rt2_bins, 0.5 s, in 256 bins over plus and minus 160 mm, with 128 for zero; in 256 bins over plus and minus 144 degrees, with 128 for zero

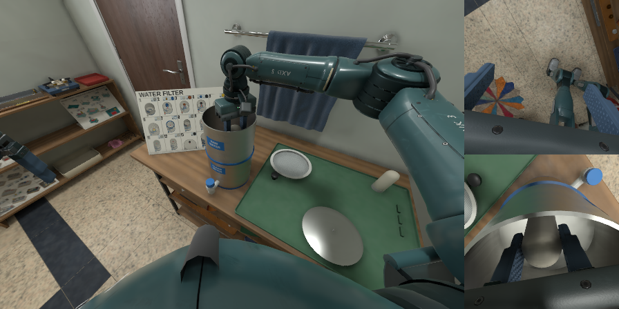R 520 -80 251, 0 0 -100, -33 94 0, 41. L 350 398 304, 1 0 -100, 18 -98 0, 110. Base. Head -8 45. Camera 109 -12 564, 70 -10 -70, -14 -99 0

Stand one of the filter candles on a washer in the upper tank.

0 128 128 132 128 128 128 252 128 128 128 128 128 128 0 128 128 128 128 128
